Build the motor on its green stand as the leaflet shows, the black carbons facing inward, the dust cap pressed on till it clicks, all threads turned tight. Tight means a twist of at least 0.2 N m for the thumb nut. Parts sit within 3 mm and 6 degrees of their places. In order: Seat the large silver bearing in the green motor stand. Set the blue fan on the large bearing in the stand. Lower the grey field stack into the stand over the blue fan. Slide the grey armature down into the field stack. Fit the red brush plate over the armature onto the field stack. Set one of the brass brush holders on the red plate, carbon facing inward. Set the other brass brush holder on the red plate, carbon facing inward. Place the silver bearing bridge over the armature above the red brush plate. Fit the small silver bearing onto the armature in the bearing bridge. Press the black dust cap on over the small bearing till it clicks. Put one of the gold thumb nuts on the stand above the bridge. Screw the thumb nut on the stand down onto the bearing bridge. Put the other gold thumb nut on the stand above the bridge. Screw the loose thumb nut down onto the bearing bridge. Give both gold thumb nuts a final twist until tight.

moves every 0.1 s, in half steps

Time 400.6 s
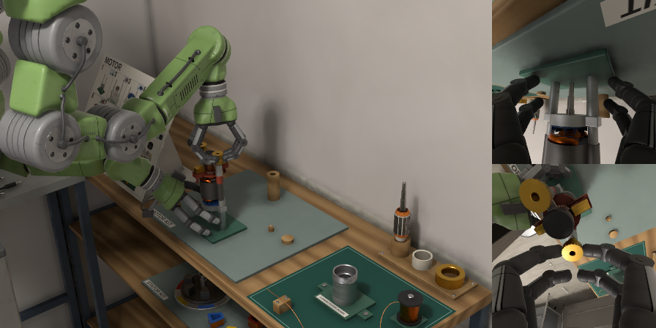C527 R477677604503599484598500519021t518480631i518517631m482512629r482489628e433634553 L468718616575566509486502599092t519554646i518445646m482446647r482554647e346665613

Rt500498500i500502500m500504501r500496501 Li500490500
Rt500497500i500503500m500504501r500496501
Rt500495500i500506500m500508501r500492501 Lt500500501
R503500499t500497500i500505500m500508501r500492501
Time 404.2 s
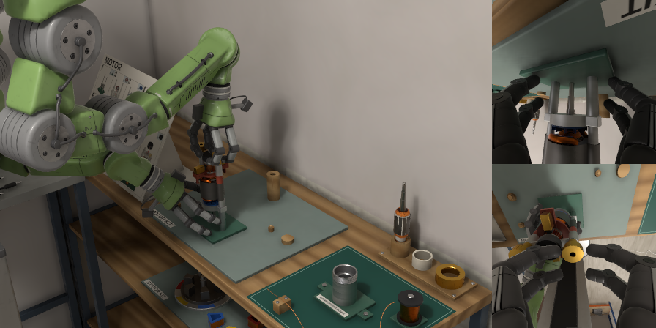C527 R473677605488599490563500422029t518478631i518522631m482522631r482478631e434629552 L468718616575566509486502599092t519554647i518446646m482446647r482554647e345665613

R514500488500396500500i500495500m500495500r500505500e498488503 Le503502502
R510502492500434500500t500501500i500495500m500495500r500505500 Lt500499500
R505502496500480500500t500498500i500499500m500499500r500501500
R499502502500540500500t500502498i500495497m500495497r500505497 Li500491501
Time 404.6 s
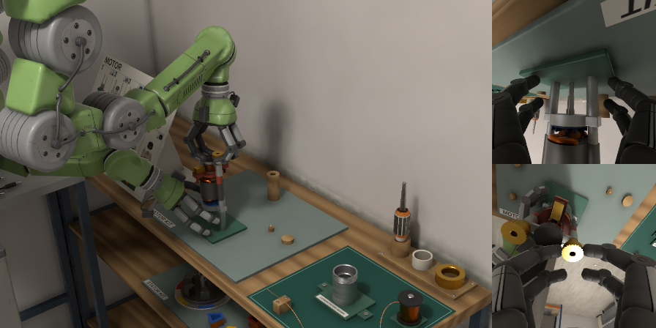C527 R474677605492599487586500449023t518479631i518518631m482518631r482482631e434628552 L468718616575566509486502599092t518554647i518446646m482446647r482554647e345665613

R494502506500586500500t500508496i500488493m500488493r500512493
R494502510499608502500t500514492i500480488m500480488r500520488
R495500513500610500500t500514492i500479488m500482490r500518490 Li500491500
R496500514502610501500t500513493m500490495r500510495e500524493
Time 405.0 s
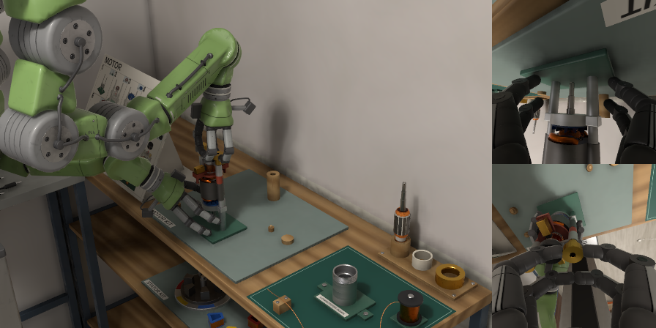C527 R472678607486599495528499404019t518482630i518517629m482507625r482493624e435633552 L468718616575566509486503599092t518554647i518446647m482446647r482554647e345665613

R501500514502612501500t501515493i500477488m500489496r500511496e495512488
R504500516502612501500t501514493i500479489m500491496r500509496e494506487 L496528500i500491499
R507500516500612500500t501511494i500482491m500493497r500506497e493514489 Le505502503
R510502515500612500500t500507496i500486494m500497499r500503499e492528490 Le505502503
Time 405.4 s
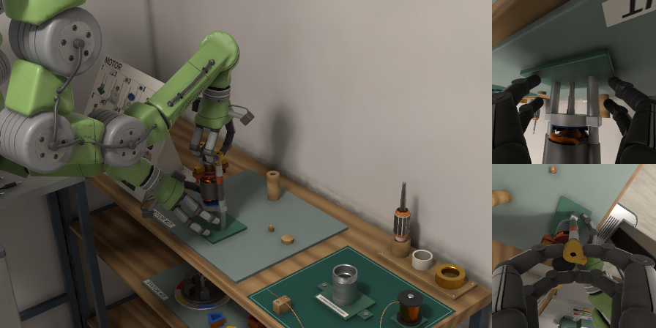C527 R472677611487599507450500413018t519483630i518517630m482506626r482494626e434635550 L468718615575566509486502599092t518554646i518446647m482446647r482554647e345665613

R512502514502610501500t499505497i500489495m500501500r500499500e493538491 Le503500502
R516502512502610501500t499503498i500491496m500502501r500498501
R518502508500610500500t499503499i500493498m500504502r500496502
R519502507500612500500t500502499i500494498m500504502r500496502
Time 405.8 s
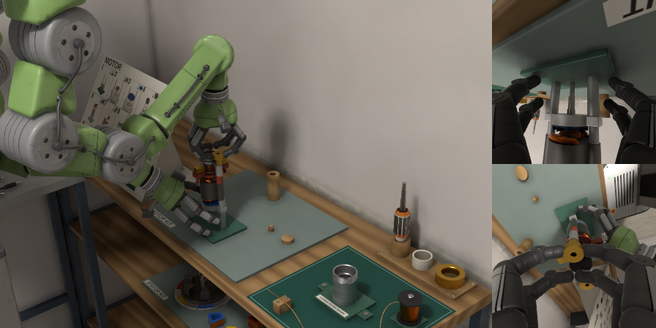C527 R475677613496599515403500475019t518482631i518518631m482509628r482491628e432643548 L468718615575566509485502599092t518555646i518446647m482446647r482554647e345665613

R520502505501612498500t500501499i500495498m500504502r500496502 Li500490500
R522502502500612500500i500495498m500503501r500497501
R523502497500610500500i500496499m500503501r500497501 Lt500498501i500490499
R520502493500612500500i500495498m500501500
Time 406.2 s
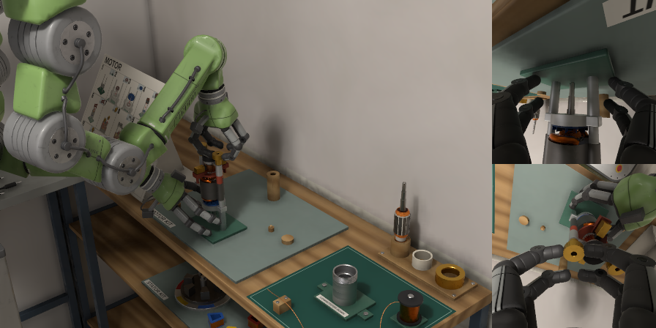C527 R478677612508599514415500552020t518482630i518518631m482513629r482487629e432649549 L468718616575566510485502599092t518554647i518446646m482446647r482554647e346665613

R520502491500612500500t500503499i500492497m500498499r500502499
R519502488500612500500t500505498i500489496m500495498r500505498e500494507 Le499500502
R515502486498610499500t500507496i500487494m500493496r500508496e499480506 Le499500502
R512502484498610499500e500472504 Li500491500e499500502
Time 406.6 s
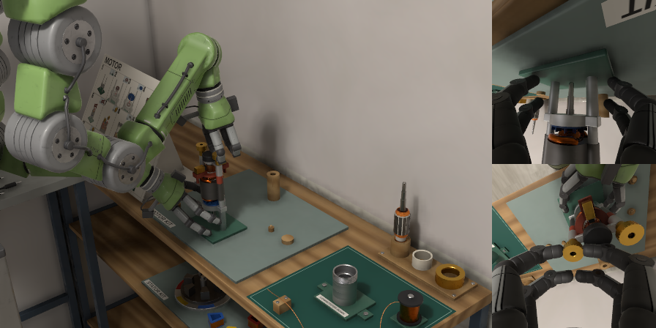C527 R480678610516599504478500597019t518481630i518516630m482508627r482492627e431648550 L468718616575566510485502599092t518554647i518445646m482446647r482554647e346665613

R510502483500612500500t500507497i500489495m500498499r500502499e500466504 Lt501499500e499500502
R507502481500612500500t500505498i500491496m500501501r500499501e502460504 Le499500502
R504502481500612500500i500493497m500503502r500497502e503458507 Lt501499499e499500502
R500502484500612500500t500503499i500494498m500504502r500496502e505456508 Le499500502
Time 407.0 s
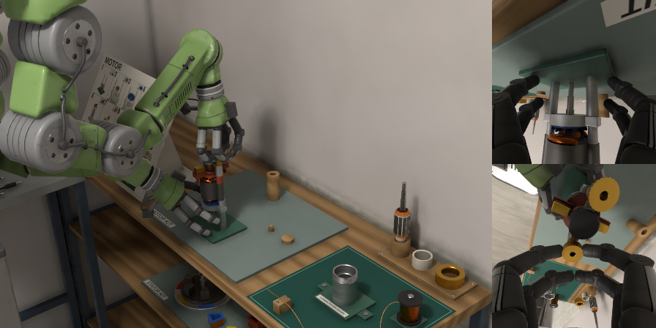C527 R480678606514599492555499584019t518481631i518516630m482509627r482492627e431641551 L468718616575566510485502599092t519553647i518445646m482446647r482554647e346665613

R496502484500612500500i500495498m500504502r500496502e506458506 Le499500502
R493502484499612502500t500503499i500496499m500503502r500496502e510474511 Li500492501
R494502487499606502500m500503501e510490511
R498502492500568500500t500502499i500496499m500502501e508498507
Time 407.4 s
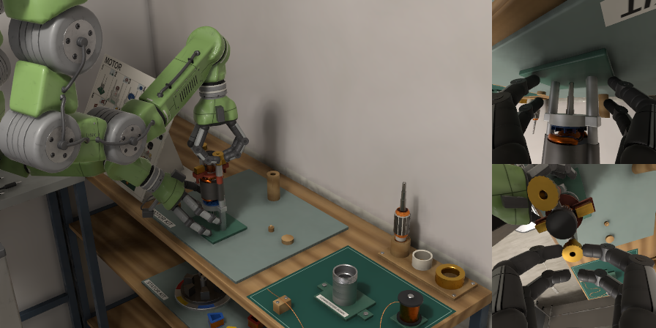C527 R477678604504599485597500524020t518481631i518516631m482512629r482488630e433635552 L468718616575566509486502599092t519553646i518445647m482446647r482554647e345665613

R501502494500526500500 Lt500500501i500492500
Rt500505498i500494497m500498499r500502499
Rt500506498i500492496m500495498r500504498 Li500493500
Rt500505498i500493497m500496498
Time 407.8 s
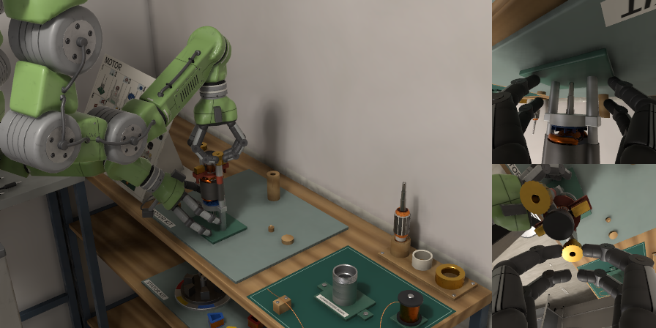C527 R477678604503599485598500519019t518481631i518516631m482510628r482489628e433635553 L468718616575566509486502599092t519554647i518445647m482446647r482554647e345665613

Rt500501499i500498499m500501500r500499500
Rt500499500i500501500m500504501r500497501
Rt500498500i500502500m500505502r500495502
Rt500498500i500502500m500505501r500496501
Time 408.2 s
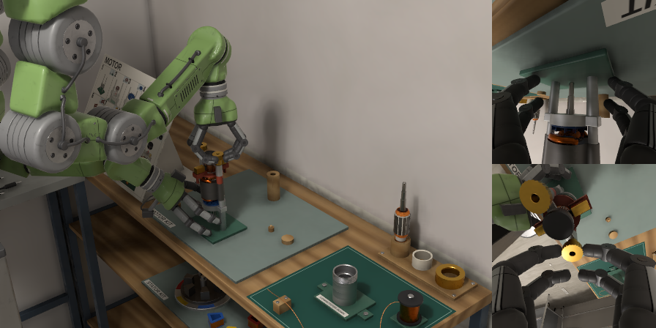C527 R477678604503599485598500519023t518479631i518518631m482513629r482487629e433635553 L468718616575566509486502599092t519554647i518446647m482446647r482554647e345665613

Rt500497500i500503500m500504501r500496501
Rt500495500i500506500m500508501r500492501
Rt500496500i500505500m500508501r500492501
Rt500499500 Lt500500499
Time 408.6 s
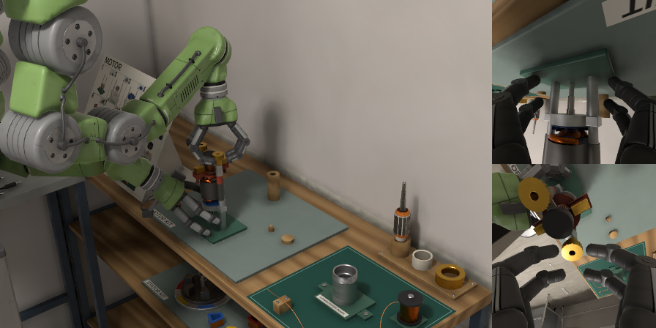C527 R477678604503599485598500519033t518474631i518523631m482521630r482479631e433635552 L468718616575566509486502599092t519554647i518446647m482446647r482554647e345665613

Rt500502500r500496500
hold
Lt500499500
R504500498500494500500 Li500492499
R509500501500456500500
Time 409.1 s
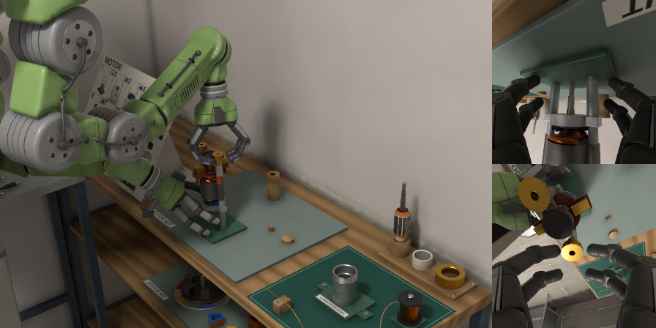C527 R478678604504599484598500521031t518477631i518524631m482523631r482477630e433635552 L468718616575566509486503599092t518554646i518446647m482446647r482554647e345665613

R515502502500414500500
R518502506500394500500 Li500493500
R515502509500390500500e489496484 Lt500499501e502500501
R512500512500390500500
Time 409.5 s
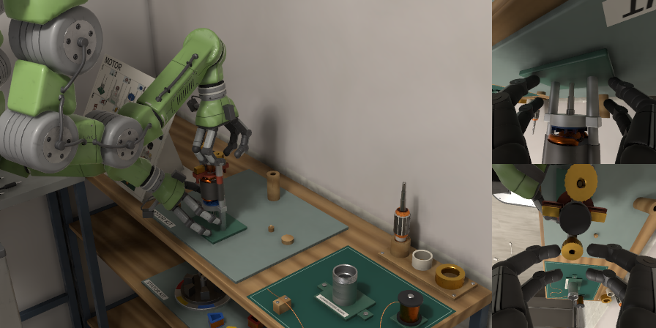C527 R480678605513599490562500578031t518477631i518524631m482523631r482477630e431636550 L468718616575566510485502599093t518554646i518446646m482446647r482554647e346665613

R509500512500390500500 Li500493501
R506502513500390500500
R504502516500390500500
R501500514500390500500 Li500493501
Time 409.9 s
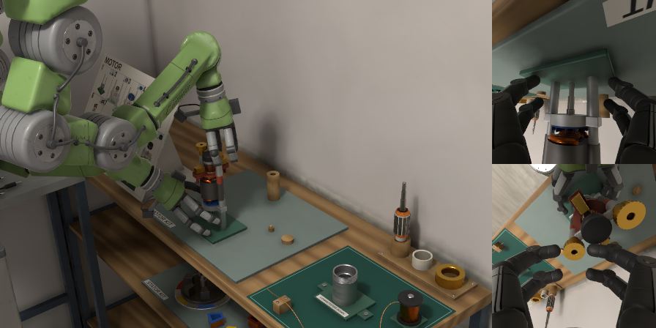C527 R482678609516599502488500599031t518477631i518524631m482523631r482477630e429635547 L468718616575566510485502599092t518554647i518446646m482446647r482554647e346665613

R494502515499388502500e496508491
R491504511500388500500e498512492 Le503502502
R489504510500390500500e500508496
R490502506500390500500e502502497 Lt501499500
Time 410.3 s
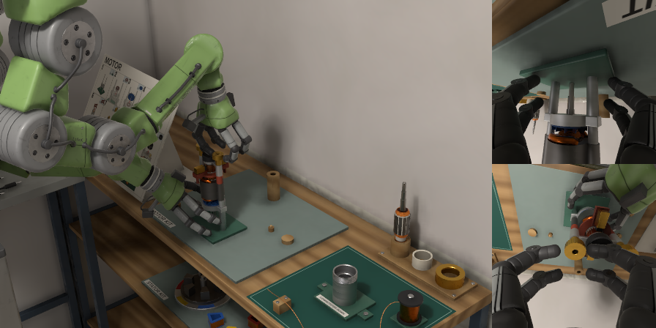C527 R479678612510599513420500560030t518477631i518523630m482523631r482477630e429636545 L468718616575566509485502599092t518554647i518446647m482446647r482554647e346665613

R488502505500390500500e506502501
R489502503500390500500e509498505
R488502500500388500500e509496508
R487500495500388500500e511492509
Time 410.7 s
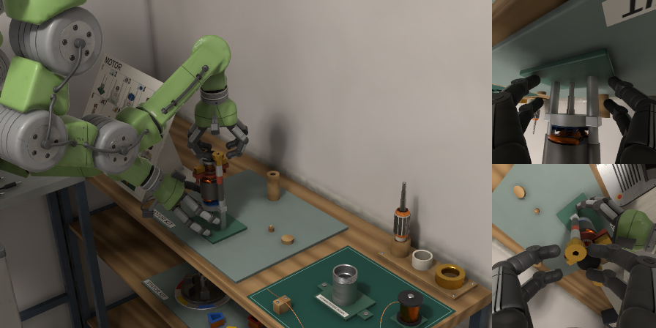C527 R476678613498599516401500485031t518477631i518524631m482523631r482477630e430636546 L468718615575566509486502599092t519554647i518446647m482446647r482554647e345665613

R486502492500388500500e510488511 Le503500502
R490500489500388500500e512488512
R491502488500388500500e512490514
R495500485500390500500e511484513 Lt500498500e503500502
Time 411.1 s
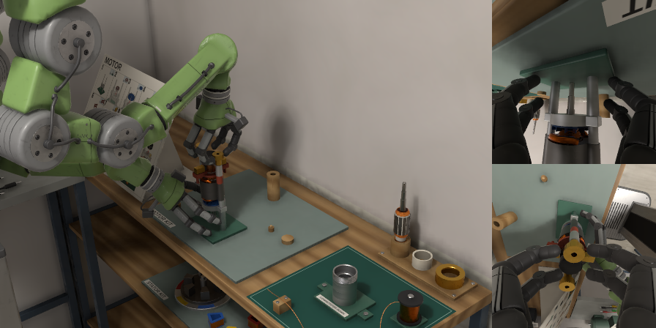C527 R473678611487599509442500419031t518477631i518524631m482523631r482477630e433634548 L468718615575566509486502599092t519554647i518446647m482446647r482554647e346665613

R498502485500388500500e509484512
R501500482500388500500e508484514 Le503502502
R503498483500388500500e506486513
R506502482500388500500e503486511 Le503502502
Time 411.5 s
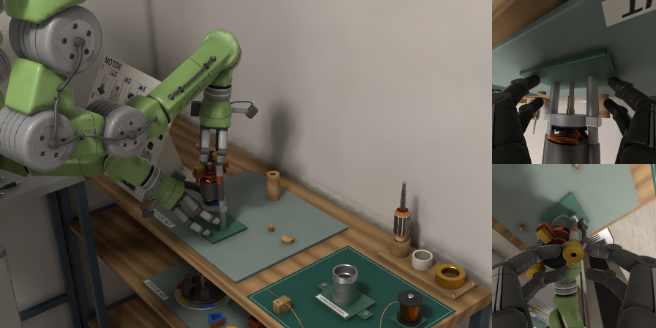C527 R472678608485599497518500402031t518477631i518524631m482523631r482477630e434631551 L468718616575566509486502599092t518554647i518446647m482446647r482554647e346665613

R509502485500388500500t500504500i500497500m500497500r500503500e502488508
R512502484500388500500t500506500i500495500m500495500r500505500e499486506 Le503502502
R513502487497396501500i500495500e498490503
R511502490497434501500t500500501i500495500m500495500r500505500e499496502 Li500494500
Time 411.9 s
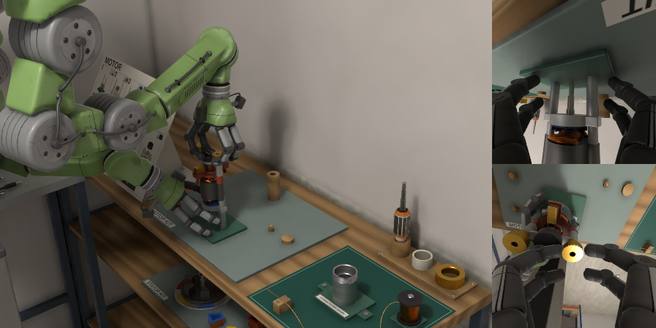C527 R474678605491599487582500443023t518481631i518520631m482519631r482480630e434628552 L468718616575566509486502599092t518554647i518445647m482446647r482554647e346665613

R505504496500482500500t500497500i500498500m500498500r500502500
R500504500502540501500t500502498i500494497m500494497r500506497 Lt500499500
R493504503502584501500t500508496i500486492m500487493r500513493
R494502510500608500500t500514493i500480487m500481488r500519488
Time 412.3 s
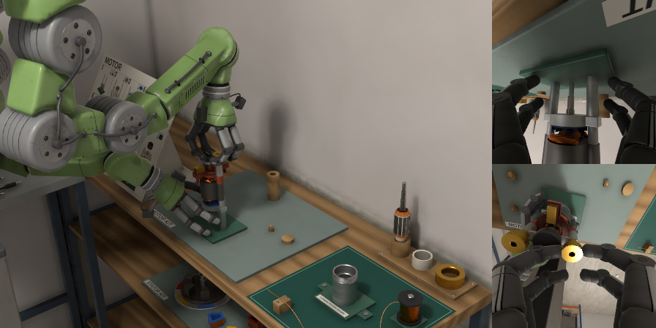C527 R473678605489599489571500429019t518481629i518516629m482513628r482487628e434630552 L468718615575566509485502599092t518554646i518446646m482446647r482554647e346665613

R495500513500612500500i500482489r500515491e502522497
R498500515500612500500t500514494i500481490m500491496r500509496e500514493
R502500515500612500500t500514493i500480489m500490496r500509496e496510491
R505502515500612500500t500512494i500482490m500492497r500508497e496514491 Le501502503
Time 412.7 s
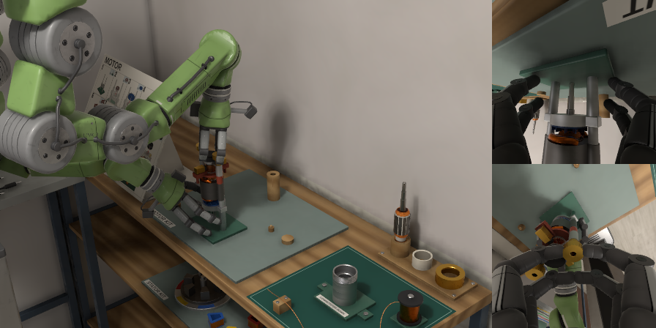C527 R472678608485599500498500400018t518483630i518516630m482506625r482493625e434634551 L468718616575566509485502599092t518554646i518446646m482446647r482554647e346666613

R510502515502612501500t500509496i500485493m500496499r500504499e494520490 Le501496503
R512502514502612501500t500506497i500489495m500499500r500501500
R515502514502610501500t500504498i500491497m500502501r500498501
R517502510500610500500t500503499i500493498m500504502r500496502
